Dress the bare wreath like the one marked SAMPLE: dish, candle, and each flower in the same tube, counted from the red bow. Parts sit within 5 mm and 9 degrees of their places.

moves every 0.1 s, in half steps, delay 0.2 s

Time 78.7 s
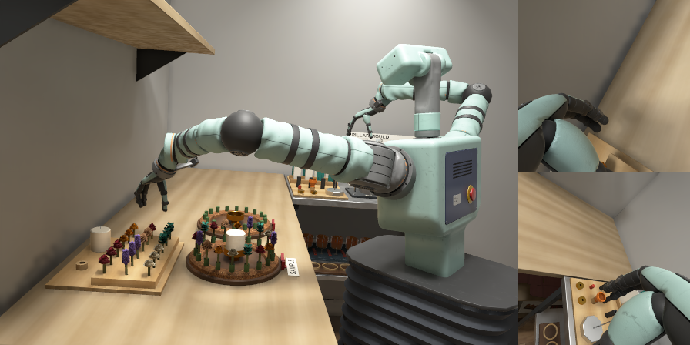C511 R602537656500600500429500570081t513490603i518589604m503590605e687494610 L430586534504600504590498456066t513500605i520421606m506421605e494523465

L423500436495482503500
L428506440495484505500
L437514446495486505500
L456520463497490503500
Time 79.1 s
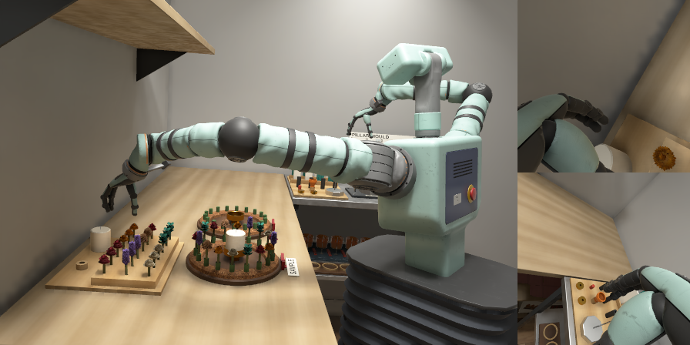C511 R602537656500600500429500570081t513490603i518589604m503590605e687494610 L412587519502600502595498468066t513500605i520421606m506421605e492527467

L476522480499494504500
L492512492
hold
hold
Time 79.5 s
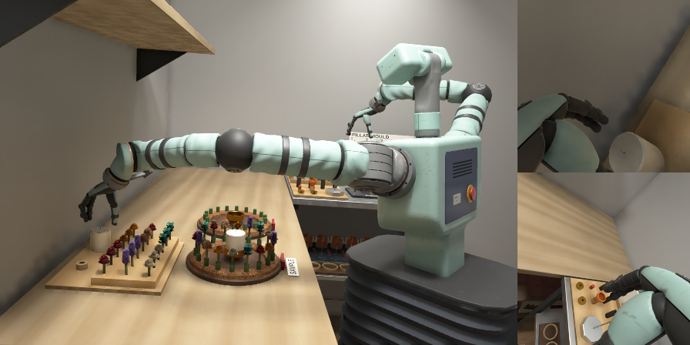C511 R602537656500600500429500570081t513490603i518589604m503590605e687494610 L403592512500600500596500474066t513500605i520421606m506421605e491534473

L504496501500500500500
hold
L502504500
L502516500
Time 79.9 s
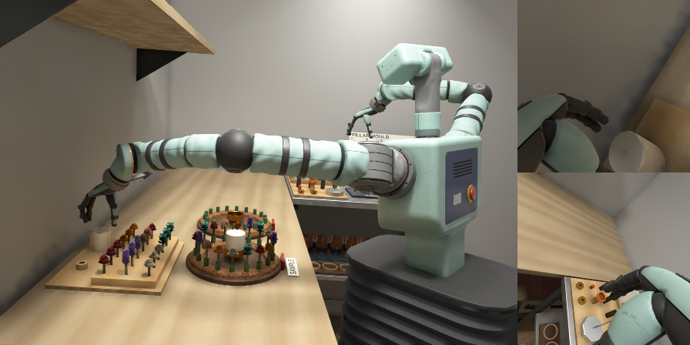C511 R602537656500600500429500570081t513490603i518589604m503590605e687494610 L403592512500600500596500474066t513500605i520421606m506421605e491534473

L504528501
L504538499
L504536501
L502526500
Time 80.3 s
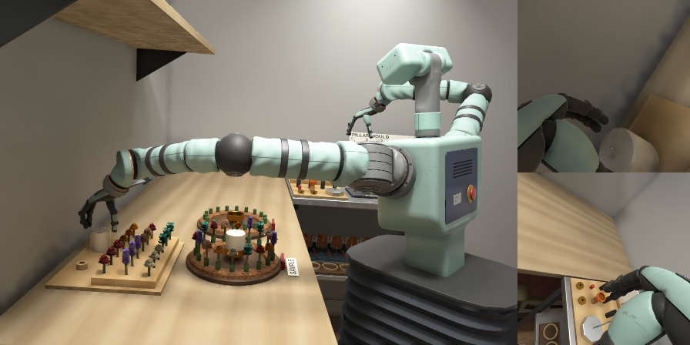C511 R602537656500600500429500570081t513490603i518589604m503590605e687494610 L403597512500600500596500474066t513500605i520421606m506421605e490536474

L502514500
L504504499
hold
hold
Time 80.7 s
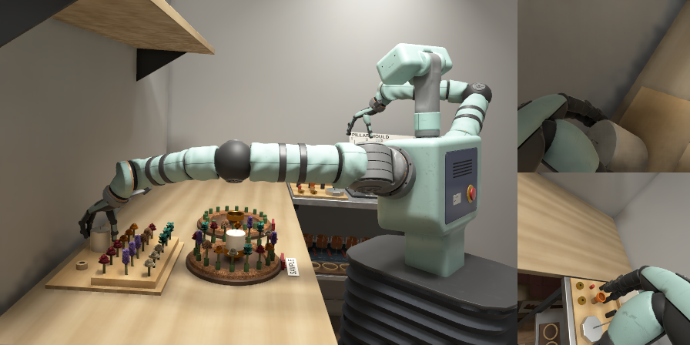C511 R602537656500600500429500570081t513490603i518589604m503590605e687494610 L403603513500600500596500474066t513500605i520421606m506421605e490540476

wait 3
L504496501
hold
L504494501
hold
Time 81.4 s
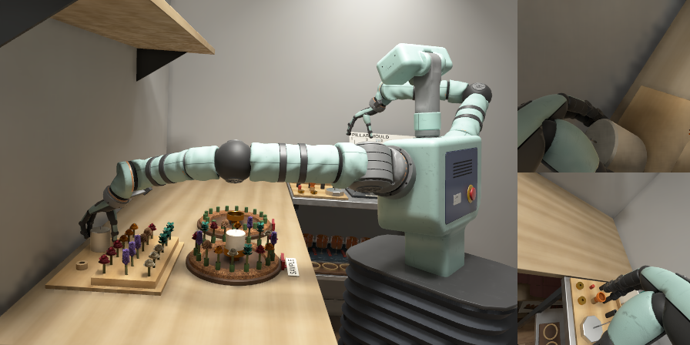C511 R602537656500600500429500570081t513490603i518589604m503590605e687494610 L403603513500600500596500474066t513500605i520421606m506421605e490540475

hold
Lt500498500i500502500m500503500
Lt500492500i500507500m500508500
Lt500489500i500511500m500512500
Lt500489500i500510500m500507500
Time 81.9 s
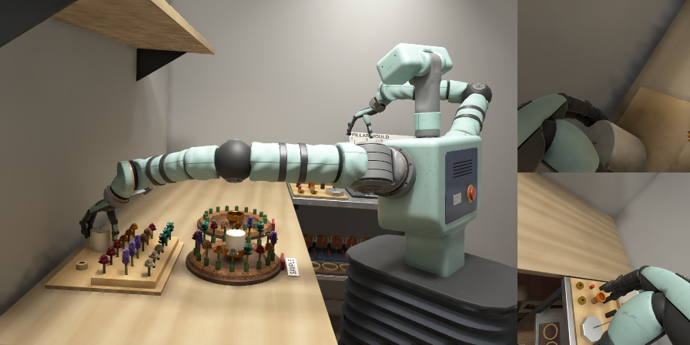C511 R602537656500600500429500570081t513490603i518589604m503590605e687494610 L403603513500600500596500474065t513500605i520422606m506422605e490540475

Lt500494500i500502500
Lt501485498i500506499m500507498
Lt501476495i499510499m499513497
Lt501475494i499512498m499514496
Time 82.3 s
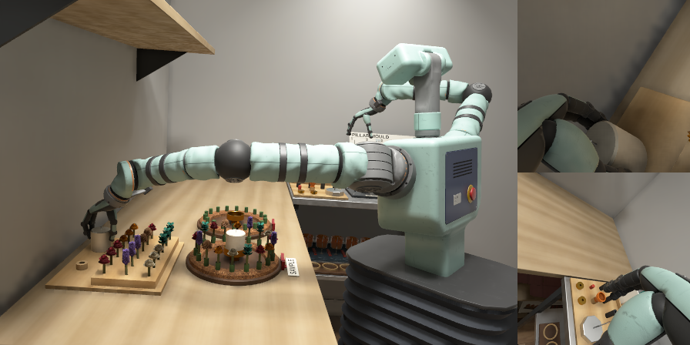C511 R602537656500600500429500570081t513490603i518589604m503590605e687494610 L403603513500600500596500474046t513490605i520432606m506431605e490540475

L502494499t501474494i499514498m499517496
L502482499t501476494
L504464499t501478495i499512498m500514497
L509442504t500482497i499508499m501511498e501464494
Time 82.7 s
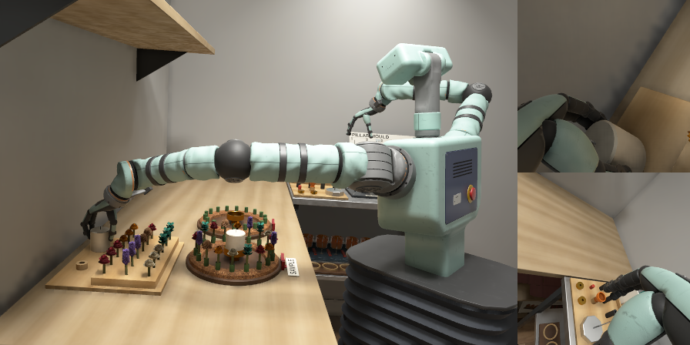C511 R602537656500600500429500570081t513490603i518589604m503590605e687494610 L403603513500600500596500474042t513487604i520433605m505432605e490540475

L518422511500502500500t500486498i499505500m501508499e503450488
L537420525500506500500t500490499i500503500m500507499
L558430543500510500500t500492499i500503500m500506499
L573452557500512498500t500493499i500503499m500505499
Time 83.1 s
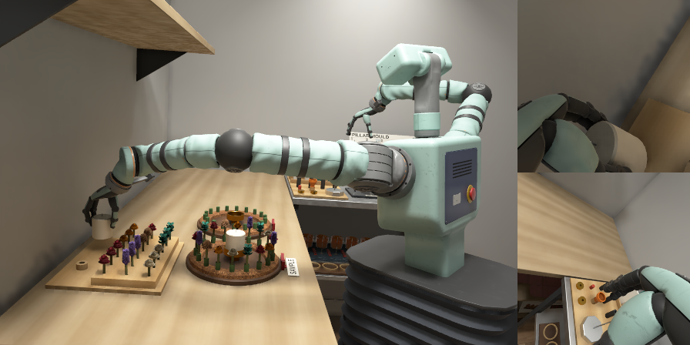C511 R602537656500600500429500570081t513490603i518589604m503590605e687494610 L405592514500600500596500473043t513488605i520434605m506432605e491532473

L583474565500514498500t500491499m500507499
L588488569500516500500t500486498i499505499m500509498
L590494571500516498500t501482497i499507499m500511497
L588496569500516498500t501481497i499508500e502484507
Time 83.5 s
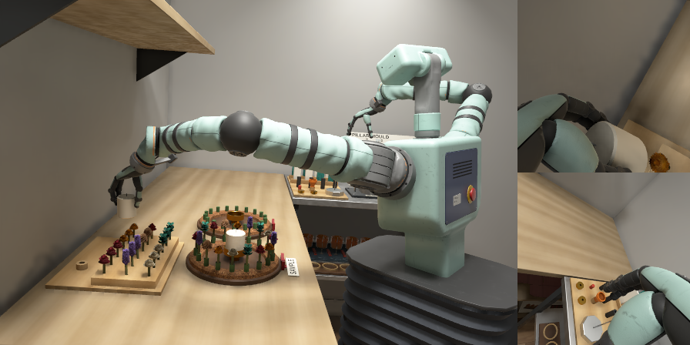C511 R602537656500600500429500570081t513490603i518589604m503590605e687494610 L419581526500600500594500465044t513489604i520433605m506432606e493523466

L590496569500516498500i499507500e501484515
L590496569500516498500t501483498i500505500m500510498
L588498571500516498500t500486498i500503499m500509498
L588496571500516498500t500488499i500502500m500508499
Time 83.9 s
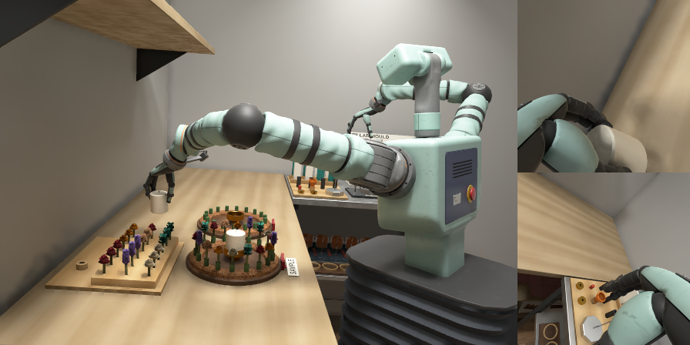C511 R602537656500600500429500570081t513490603i518589604m503590605e687494610 L438581541500600499589500454042t513488604i520435605m506433605e494519466

L588498569500516498500t500490499i499501500m500507499
L587498566500514498500t500491499m500506499
L588496569500514500500t500492499e498488553
L586496568500516500500
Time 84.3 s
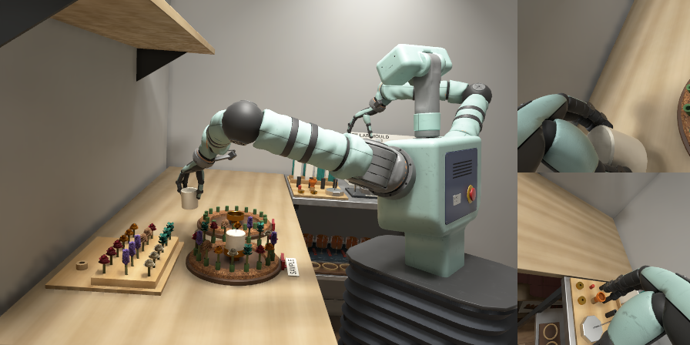C511 R602537656500600500429500570081t513490603i518589604m503590605e687494610 L458581556500600499583500444043t513488605i520434605m506432606e493518472

L587498566500516498500m500507498
L584506563500514498500
L575512557502514500500t500489499i500503500m500508498
L552518539502510500500t500488498
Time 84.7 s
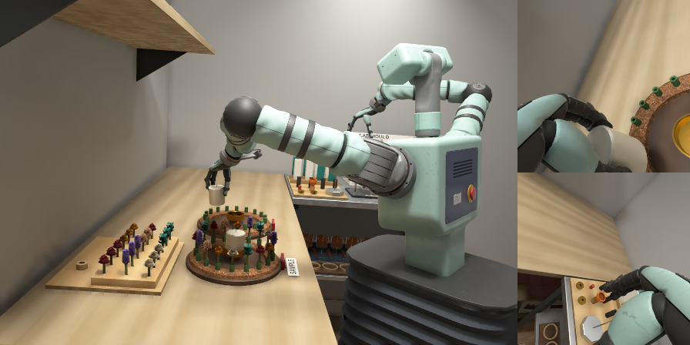C511 R602537656500600500429500570081t513490603i518589604m503590605e687493610 L477581572500600499576499435043t513489605i520434605m506432606e493517484

L530522520500506498500t500487498i500503499m500509498
L513514507t500488498
L504502499t500489499m500507499
Lm500508498
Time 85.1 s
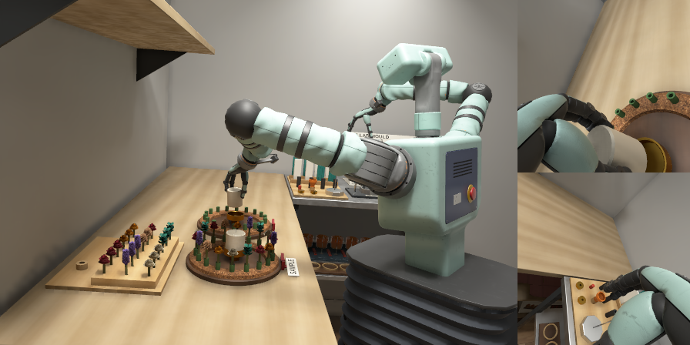C511 R602537656500600500429500570081t513490603i518589604m503590605e687494610 L489586581500600499571499429042t513488604i520435605m506432605e493519494

hold
hold
hold
Lt500487498m500509498
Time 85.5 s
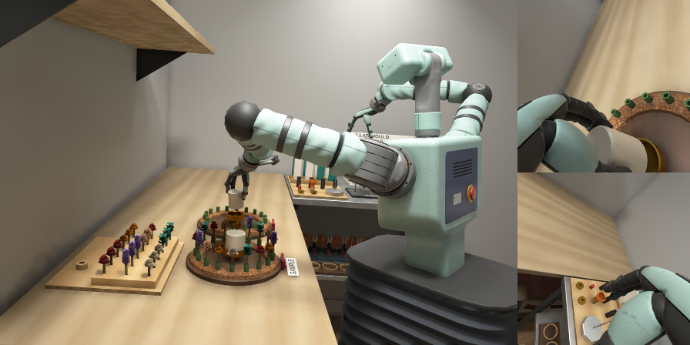C511 R602537656500600500429500570081t513490603i518589604m503590605e687494610 L489587582501600500570499429042t513489604i520435605m506432605e493519494

L499498496
hold
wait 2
L502500500499500504500t500488498
L504504501496500507500
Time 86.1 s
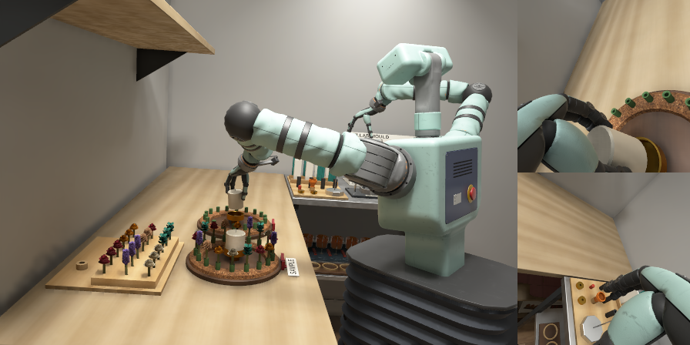C511 R602537656500600500429500570081t513490603i518589604m503590605e687494610 L489587581501600500570499429042t513488604i520435605m506432605e493519494

L505508503494500509500t500488499m500508498
L507510504494500509500
L507508504494500507500
L506506501495500505500m500509498
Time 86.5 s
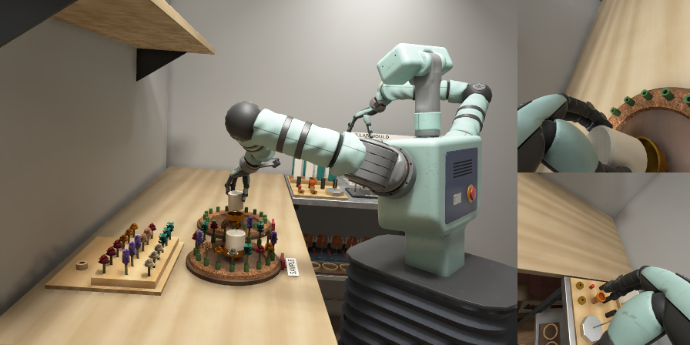C511 R602537656500600500429500570081t513490603i518589604m503590605e687494610 L489588582496600497570500429042t513489604i520435605m506432605e494520497

L502502499497500503500
L500498498
hold
hold
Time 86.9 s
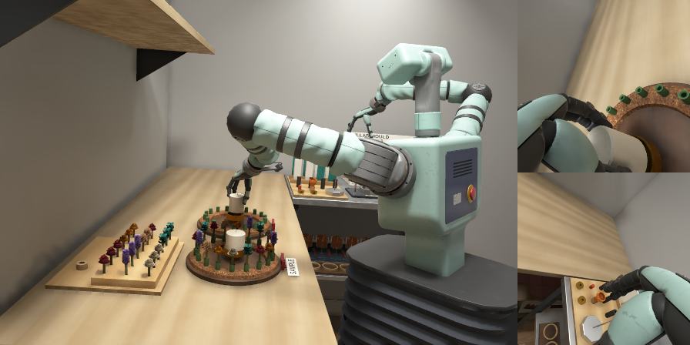C511 R602537656500600500429500570081t513490603i518589604m503590605e687494610 L490591583492599493570501429042t513489605i520435605m506432605e494520500

L500500498
L503504497
L503508497
L500510498500500498500
L500512498
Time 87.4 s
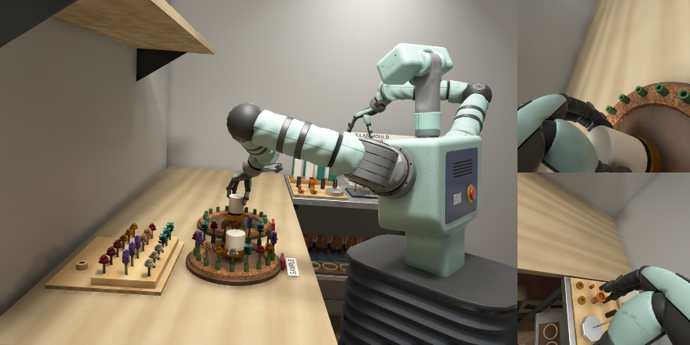C511 R602537656500600500429500570081t513490603i518589604m503590605e687494610 L490591583492599493570501429042t513489605i520435605m506432605e494521500

L500512498e502504511
L500510498
L501508496
hold
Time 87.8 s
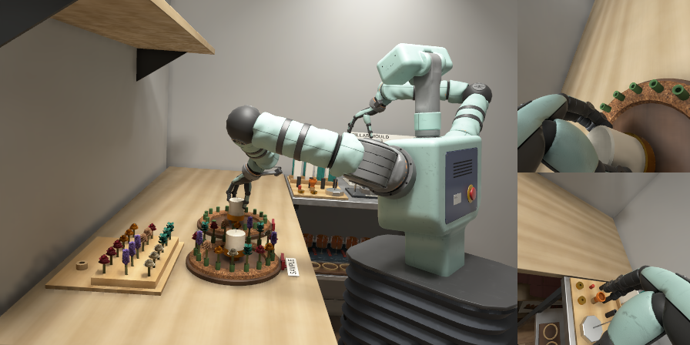C511 R602537656500600500429500570081t513490603i518589604m503590605e687494610 L490595583493600493570500429042t513489605i520435605m506432605e494522501

hold
hold
hold
Lt501491499i499502500m500507499
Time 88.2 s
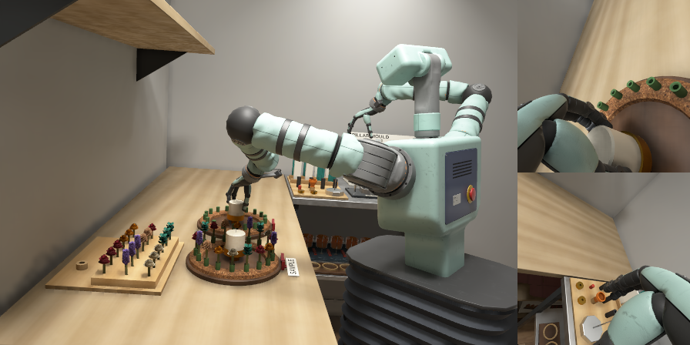C511 R602537656500600500429500570081t513490603i518589604m503590605e687494610 L490596583493600493570500429042t513489605i520435605m506432605e494522501

L500496498t500497500i500501500m500502500
L500494498t500501500i500499500m500499500
Lt500501500i500499500m500499500
L500494498t500502500i500498500m500498500
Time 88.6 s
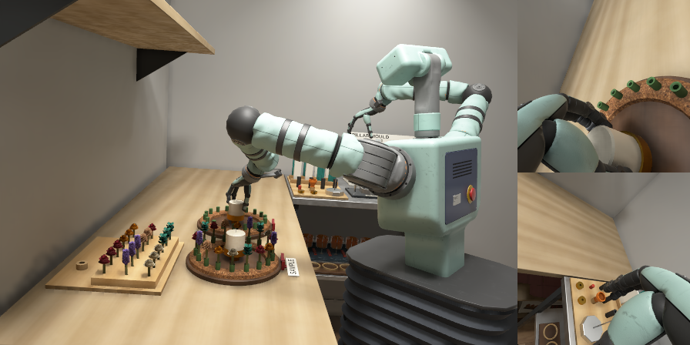C511 R602537656500600500429500570081t513490603i518589604m503590605e687494610 L490596583493600493570500429044t513489605i520434605m506432606e494523501

L500490498t500502500i500497500m500498500
L500478498t500505500i500493500m500495500
L501464496t500508500i500490500m500492500
L496454491m500494500
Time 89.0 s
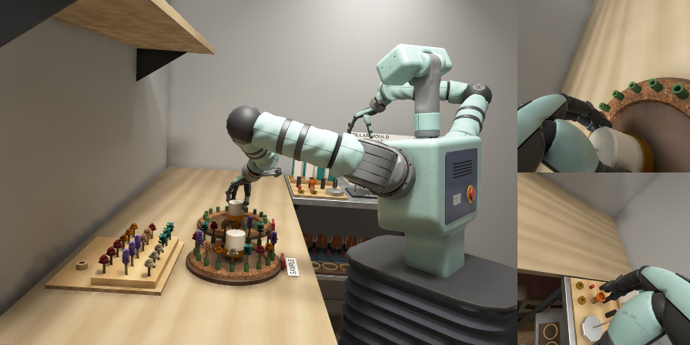C511 R602537656500600500429500570081t513490603i518589604m503590605e687494610 L490595583493600493570500429049t513492605i520432605m506429605e494522501

L486452482
L466458463500502502500
L446470442499502504500
L435484429499502504500
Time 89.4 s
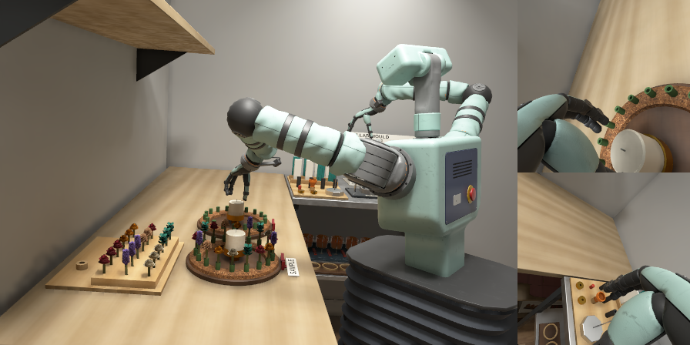C511 R603537656500600500429500570081t513490603i518589604m503590605e687494610 L488585580493600493570500429063t513499605i520423605m506423606e494518497

L430492424499504504500
L430496424499504504500
L429498425499504504500e505502435
L429496425
